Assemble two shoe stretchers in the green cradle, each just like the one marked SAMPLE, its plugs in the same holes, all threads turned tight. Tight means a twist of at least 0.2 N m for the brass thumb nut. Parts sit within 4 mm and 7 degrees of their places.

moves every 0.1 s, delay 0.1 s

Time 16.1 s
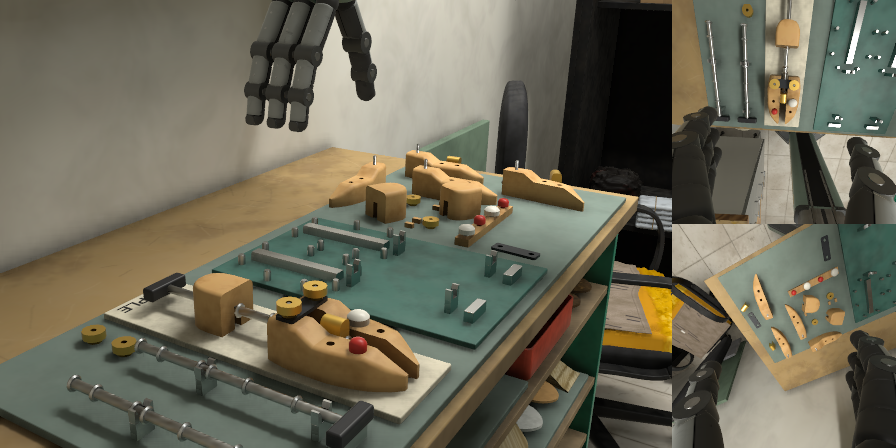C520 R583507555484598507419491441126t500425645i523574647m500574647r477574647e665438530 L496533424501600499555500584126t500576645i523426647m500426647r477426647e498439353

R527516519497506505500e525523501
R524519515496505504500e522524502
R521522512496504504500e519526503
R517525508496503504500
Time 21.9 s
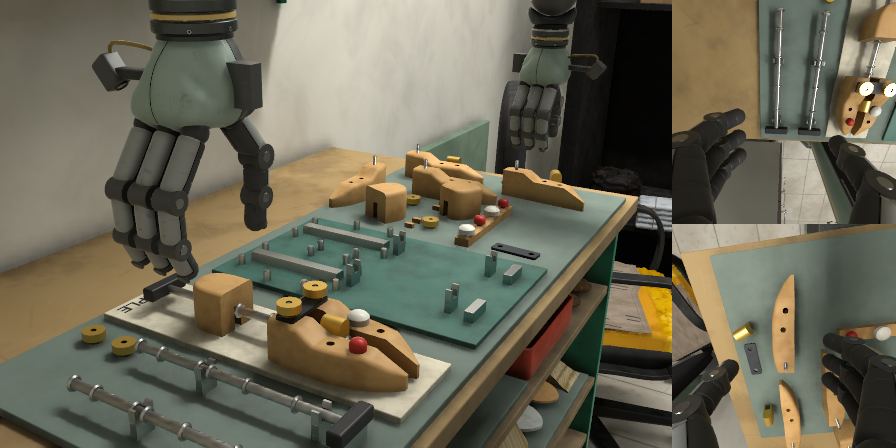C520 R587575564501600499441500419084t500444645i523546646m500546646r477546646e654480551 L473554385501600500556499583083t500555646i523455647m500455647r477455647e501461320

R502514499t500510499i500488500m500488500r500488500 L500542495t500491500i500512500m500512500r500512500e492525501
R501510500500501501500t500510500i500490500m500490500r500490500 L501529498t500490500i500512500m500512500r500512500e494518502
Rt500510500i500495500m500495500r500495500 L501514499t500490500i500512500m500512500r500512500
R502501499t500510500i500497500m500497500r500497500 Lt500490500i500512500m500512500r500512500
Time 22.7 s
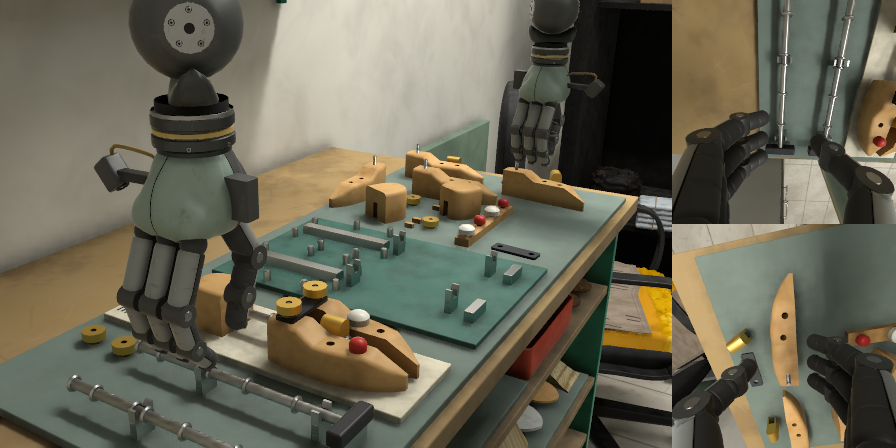C520 R587581564501600499438500422051t500463645i523531646m500531646r477531646e653482551 L473570383501600500556500583040t500535645i523477647m500477647r477477647e498472319

R500499500t500504500 Lt500497499i500503499m500503499r500503499
Lt500489497i500506498m500506498r500506498
Lt500497500i500500499m500500499r500500499
Ri500501500m500501500r500501500 Lt500499500i500499500m500499500r500499500
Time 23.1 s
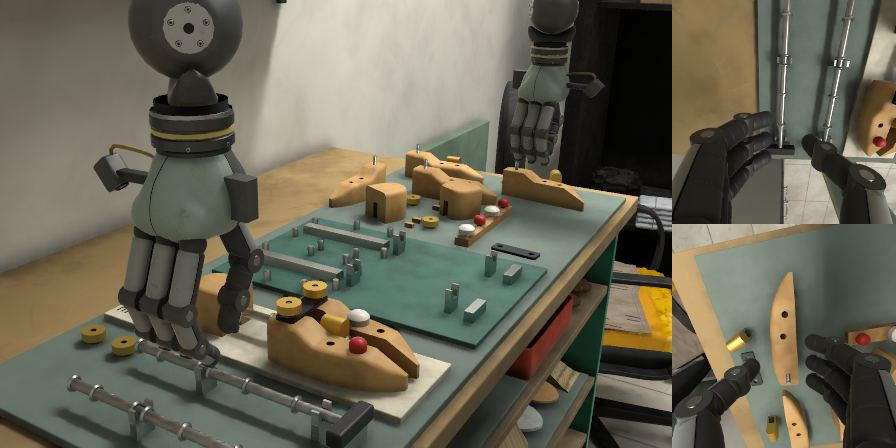C520 R587581564501600499438500422046t500466645i523530646m500530646r477530646e653482551 L473570383501600500556500583026t500525644i523481646m500481646r477481646e498472319

Lt500492498i500503500m500503500r500503500
Lt500500501i500498501m500498501r500498501
R501503499501501500500 Lt500497499i500500501m500500501r500500501
R501511499 Lt500501502i500497501m500497501r500497501
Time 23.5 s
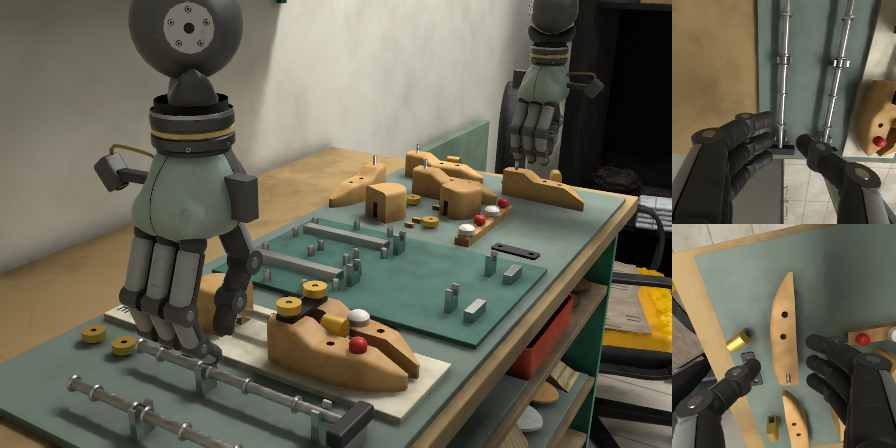C520 R587581564501600499437500422046t500467645i523531646m500531646r477531646e653482551 L473570383501600500556500583023t500522644i523481646m500481646r477481646e498472319

R501518499 Lt500501500
R501523500 Lt500501501i500499500m500499500r500499500
R500524500e494511503
R500519499
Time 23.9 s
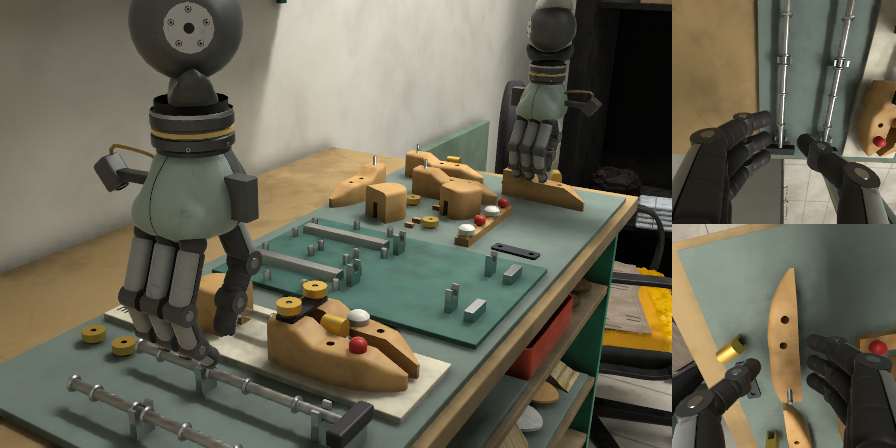C520 R587589564501600500437501422046t500467645i523531646m500531646r477531646e651484552 L473570383501600500556500583026t500523645i523479647m500479647r477479647e498472319

R501511499
R501504499
R501500499
hold
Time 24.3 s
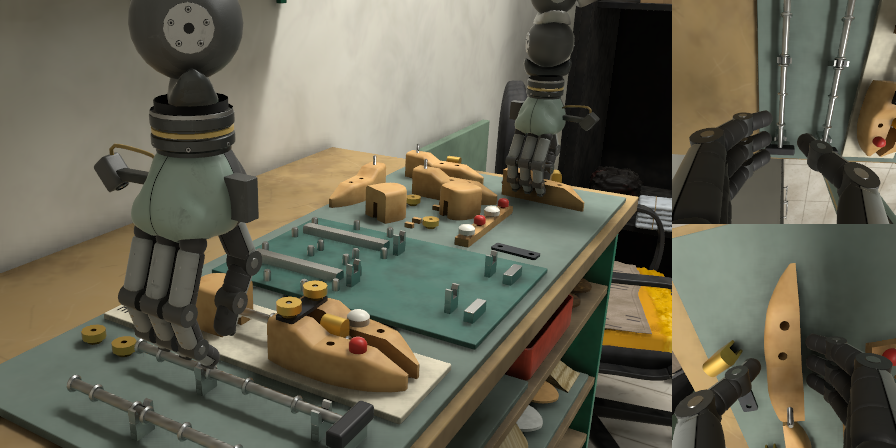C520 R587594564501600500437501422046t500467645i523531646m500531646r477531646e650487552 L473570383501600500556500583026t500523645i523479647m500479647r477479647e498472319

hold
Rt500503500i500497500m500497500r500497500 L501499500
Rt500504500i500495500m500495500r500495500
Rt500504500
Rt500504500i500495500m500495500r500495500
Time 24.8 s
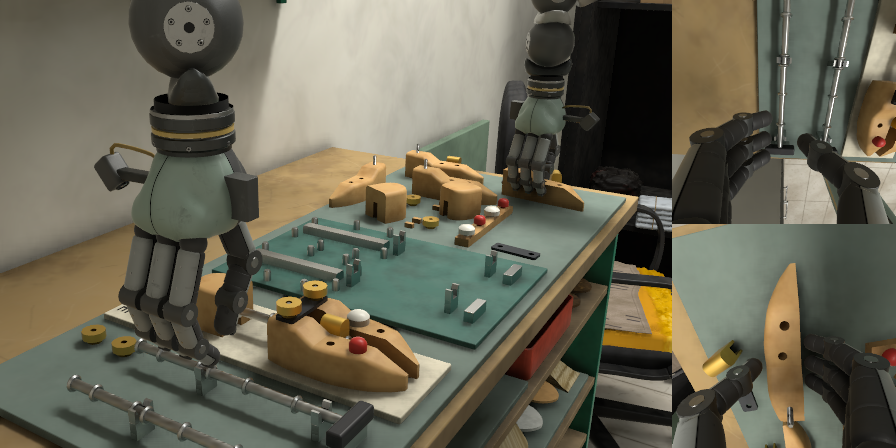C520 R587594564501600500437501422041t500469645i523528646m500528646r477528646e650487552 L473570384501600500556500583026t500523645i523479647m500479647r477479647e498472320

Rt500504500i500496500m500496500r500496500
Rt500504500i500496500m500496500r500496500
Rt500504500i500496500m500496500r500496500
Rt500501500i500495500m500495500r500495500
Rt500502500i500499500m500499500r500499500
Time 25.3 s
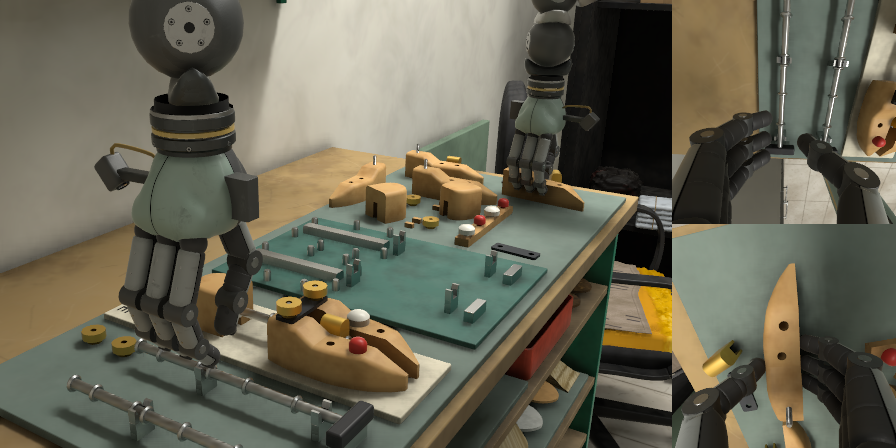C520 R587594564501600500437501422032t500473645i523523647m500523647r477523647e650487552 L473570383501600500556500583026t500523645i523479647m500479647r477479647e498472320

Rt500509498i500497499m500497499r500497499
Rt500515495i500495498m500495498r500495498
Rt500517495i500493498m500493498r500493498
R500493498500497500500t500517495i500491498m500491498r500491498
R497481496500491500500t500516495
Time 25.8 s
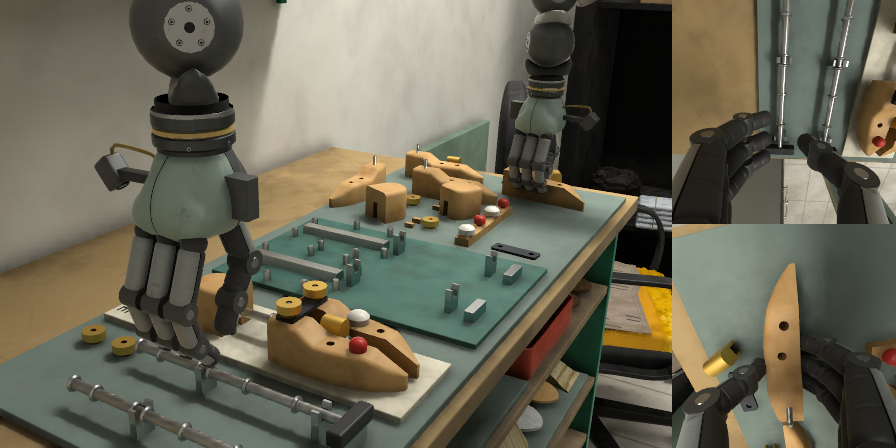C520 R587593564501600500437501422030t500475644i523522646m500522646r477522646e650487552 L473570384501600500556500583026t500523645i523479647m500479647r477479647e498472320

R488471489500481500500t500515495
R475466479500471500500i500491497m500491497r500491497
R464471471500462500500
R457480466500455500500e459486504
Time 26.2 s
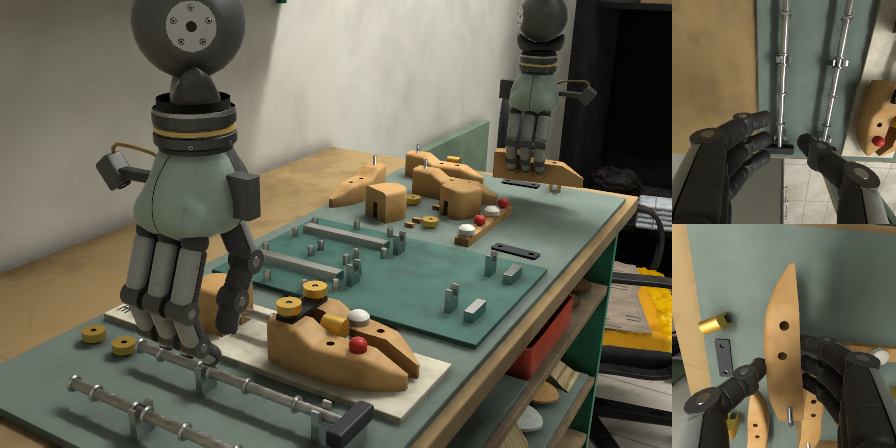C520 R579582558500600500467500406030t500475644i523522647m500522647r477522647e648484553 L473570384501600500556500583026t500523645i523479647m500479647r477479647e498472320

R457490465499453500500e451486501
R457495466499451500500e450487499
R460498467500451500500e450490496
R462499468500451501500e452492493
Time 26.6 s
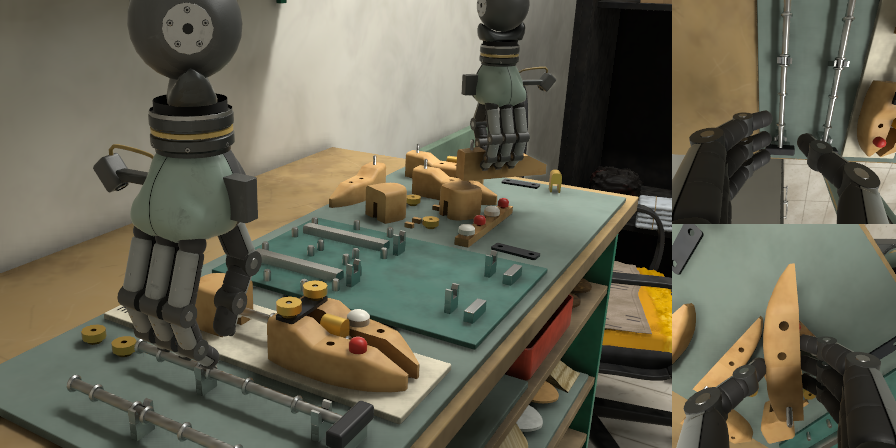C520 R560578544501600500537499407030t500475644i523522646m500522646r477522646e629478553 L473570383501600500556500583026t500523645i523479647m500479647r477479647e498472320

R463499469500451501500
R463498469500450501500
R463499470500451500500
R462499469500451500500e452492481
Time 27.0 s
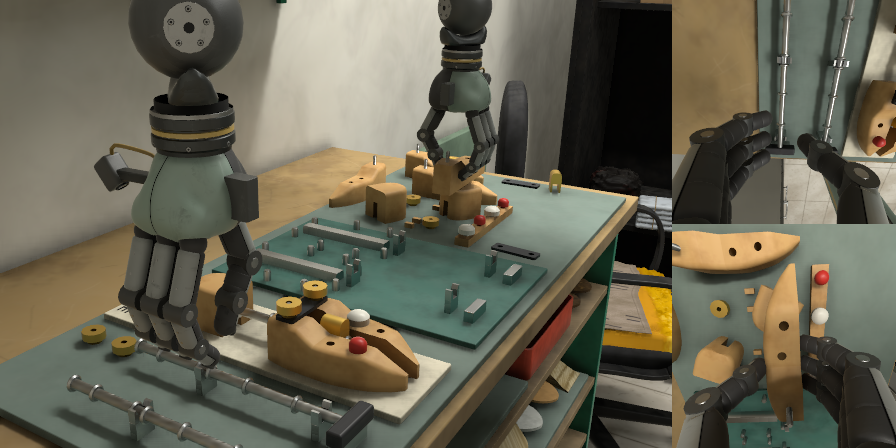C520 R543578530501600500590499457030t500475644i523522646m500522646r477522646e609474550 L473570383501600500556500583026t500523645i523479647m500479647r477479647e498472319

R461499468500451501500e454490478
R460498468499451501500
R458499467500452501500
R455500464500451501500
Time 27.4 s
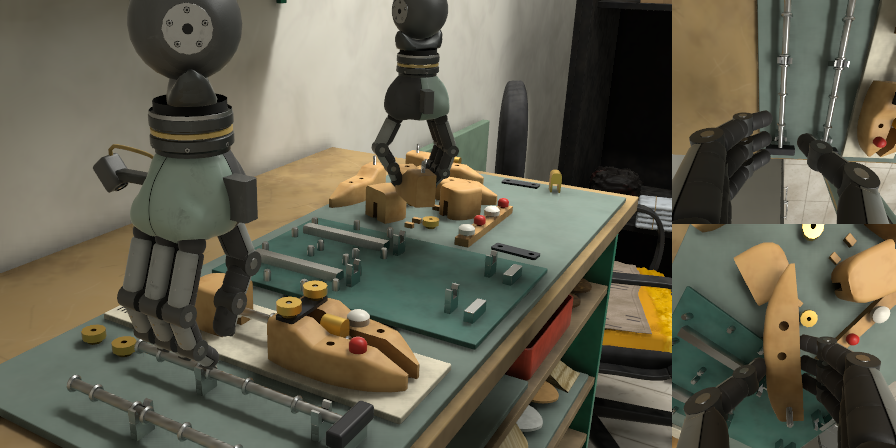C520 R525578517501600499596500529030t500475644i523522646m500522646r477522646e589471541 L473570383501600500556500583026t500523645i523479647m500479647r477479647e498472319

R456504464500457501500
R457507465500463501500
R468513473500473501500
R483520485500484501500
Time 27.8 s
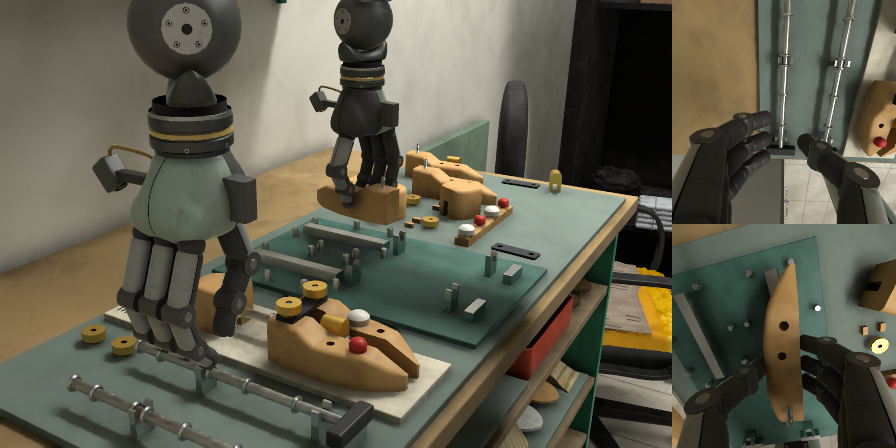C520 R506581502500600500562500579030t500475644i523522646m500522646r477522646e570471525 L472571383501600500556500583026t500523645i523479647m500479647r477479647e498472319

R496519496500494501500
R502509501
hold
hold
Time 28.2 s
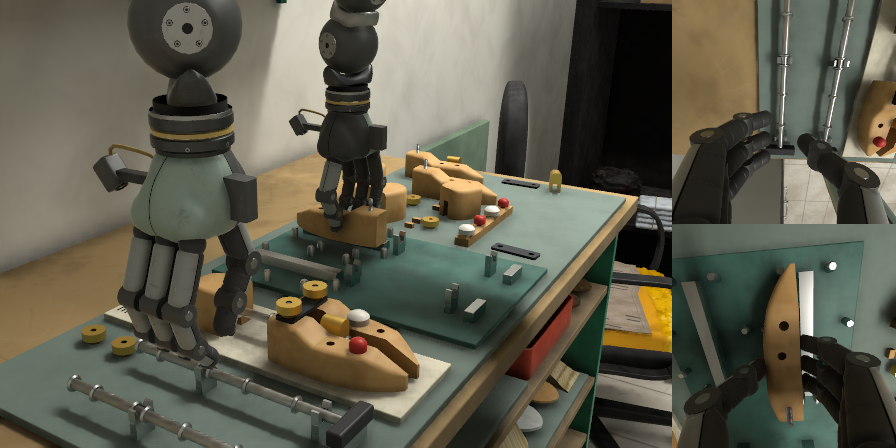C520 R503587500500600500554500584030t500475644i523522646m500522646r477522646e564476519 L473570383501600500556500583026t500523645i523479647m500479647r477479647e498472319

hold
hold
hold
R502499501
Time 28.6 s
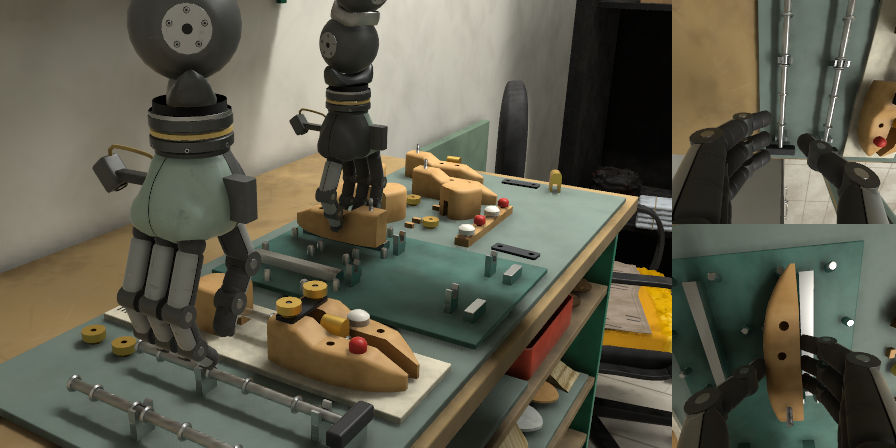C520 R503587499500600500555500584030t500475644i523522646m500522646r477522646e564476520 L473570383501600500556499583026t500523645i523479647m500479647r477479647e498472319

hold
hold
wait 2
R502499502
hold
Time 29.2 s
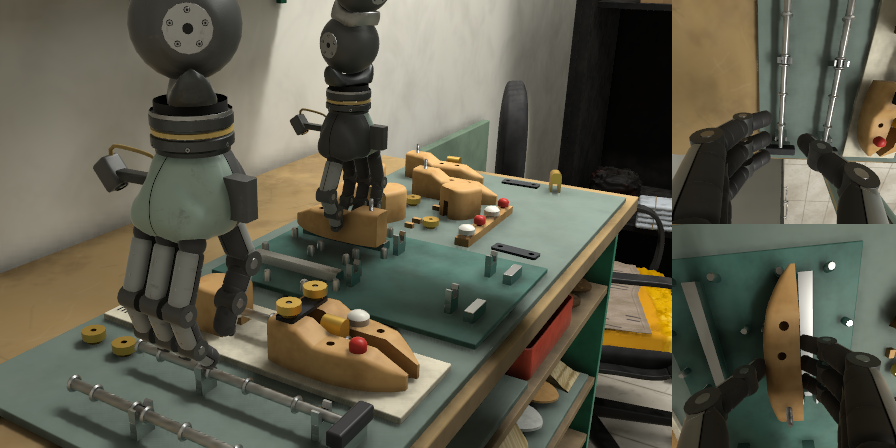C520 R503587500500600500555500584030t500475644i523522646m500522646r477522646e564476520 L473570383501600500556500583026t500523645i523479647m500479647r477479647e498472319

R502501502
R502503501500499500500
R502505500
R501505500500500500500
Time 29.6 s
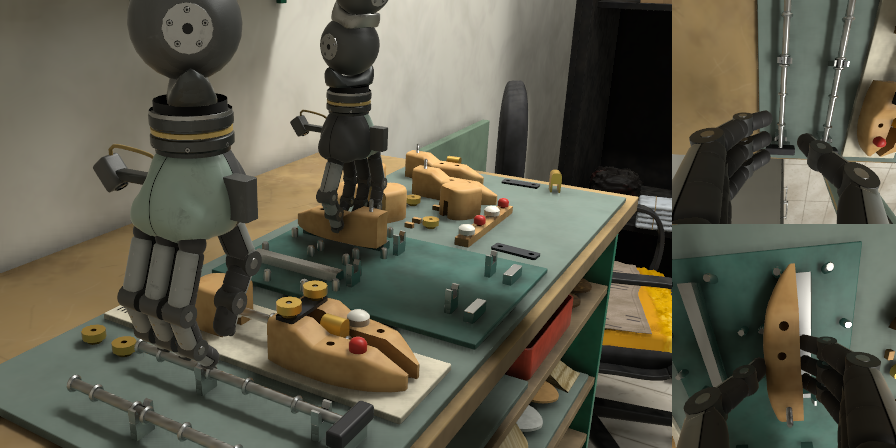C520 R503588500500600500554500584030t500475644i523522646m500522646r477522646e564476520 L473570383501600500556500583026t500523645i523479647m500479647r477479647e498472319

R501505500
R502505500
R502504501
R502503501
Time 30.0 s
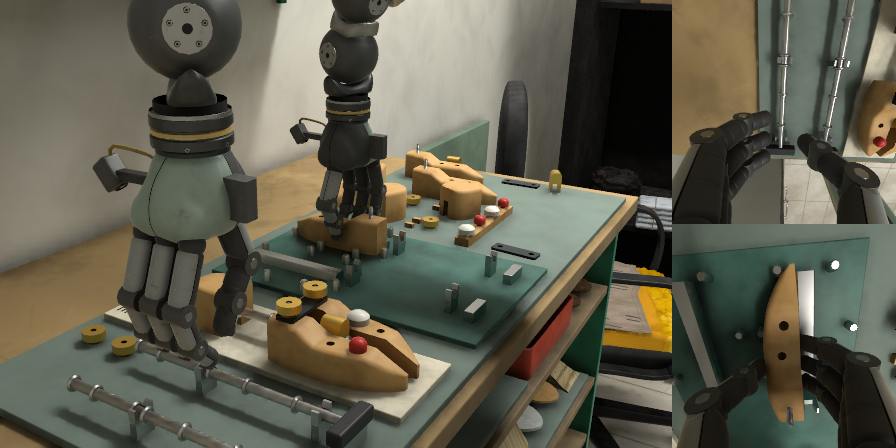C520 R503591500500600500554500584030t500475644i523522646m500522646r477522646e564478519 L473570383501600500556500583026t500523645i523479647m500479647r477479647e498472319

R502502500
hold
hold
Rt500512496i500493498m500494498r500494498
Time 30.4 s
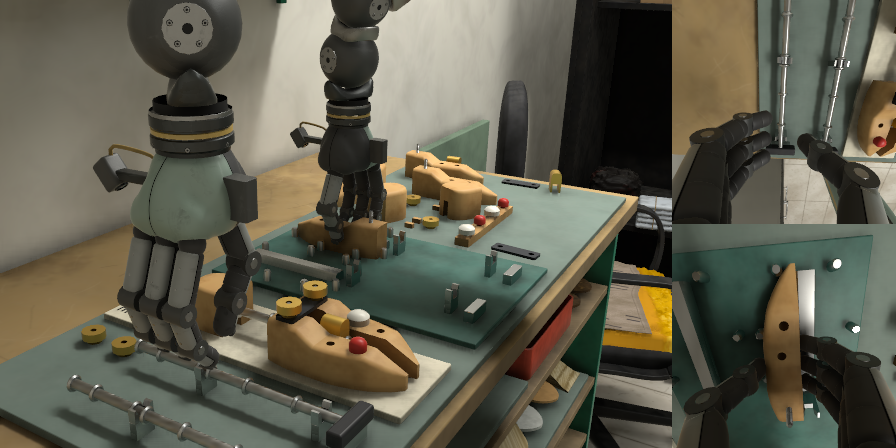C520 R503592500500600500554500584030t500475644i523522646m500522646r477522646e564479519 L473570383501600500556500583026t500523645i523479647m500479647r477479647e498472319

R502498500t500504499i500498499m500498499r500498499
Rt500499500i500501500m500501500r500501500
R501495501
R501484501t500499500i500501500m500501500r500501500
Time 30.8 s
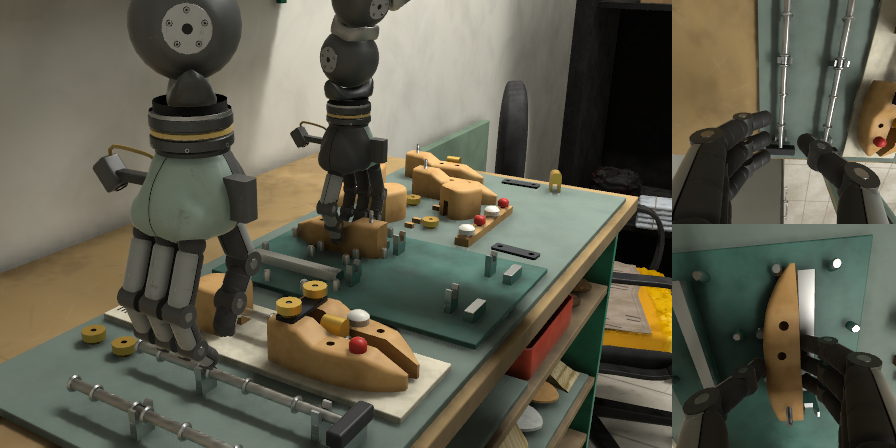C520 R503591500500600500554500584032t500473645i523523646m500523646r477523646e564479519 L473570383501600500556500583026t500523645i523479647m500479647r477479647e498472319

R502470502500501500500i500501500m500501500r500501500
R506459508500506500500t500497500i500503500m500503500r500503500e510473505
R510457518500513500500t500495500i500507500m500507500r500507500
R518469536500527499500t500496500
